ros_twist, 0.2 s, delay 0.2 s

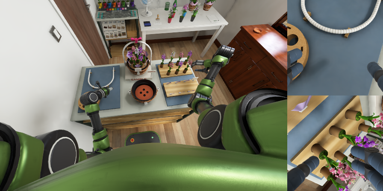R 612 -512 183, 48 44 -76, 32 72 62, 46, tips 0 -32 145, 12 31 147, -12 31 147. L 516 258 125, 57 24 -79, 34 -94 -4, 95, tips 0 57 146, 12 -55 147, -12 -55 147. Base. Camera 96 -9 804, 45 -6 -89, -13 -99 0

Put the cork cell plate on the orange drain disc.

right_twist: {linear: {x: 0.000, y: 0.000, z: 0.000}, angular: {x: 0.00, y: 0.00, z: 0.00}}
right_gripper: {position: 0.046}
right_thumb: {thumb_x: 0.000, thumb_y: 0.000, thumb_z: 0.000}
right_index: {index_x: 0.000, index_y: 0.000, index_z: 0.000}
right_middle: {middle_x: 0.000, middle_y: 0.000, middle_z: 0.000}
left_twist: {linear: {x: -0.026, y: 0.238, z: -0.083}, angular: {x: 0.04, y: 0.03, z: 0.86}}
left_gripper: {position: 0.095}
left_thumb: {thumb_x: 0.000, thumb_y: 0.000, thumb_z: 0.000}
left_index: {index_x: 0.000, index_y: 0.000, index_z: 0.000}
left_middle: {middle_x: 0.000, middle_y: 0.000, middle_z: 0.000}
cmd_vel: {linear: {x: 0.000, y: 0.000}, angular: {z: 0.00}}
